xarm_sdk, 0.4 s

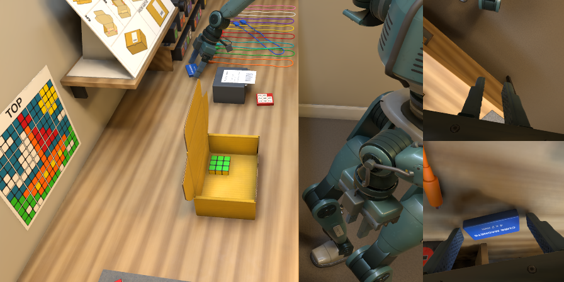R 405 -685 799, 53 -6 -85, 12 99 0, 93. L 336 203 921, -1 0 -100, -1 100 0, 26. Base. Camera 709 490 1553, -20 -69 -69, -94 34 -6
right.set_servo_cartesian([405.4, -684.5, 798.9, 179.9, 32.3, 173.3])
right.set_gripper_position(717)
left.set_servo_cartesian([335.9, 203.0, 921.2, -179.7, -0.5, -179.7])
left.set_gripper_position(201)
base.move(0.0, 0.0, 0.0)

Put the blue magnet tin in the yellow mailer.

right.set_servo_cartesian([405.0, -684.5, 799.1, 179.9, 32.2, 173.3])
right.set_gripper_position(525)
left.set_servo_cartesian([336.0, 202.9, 921.4, -179.7, -0.5, -179.7])
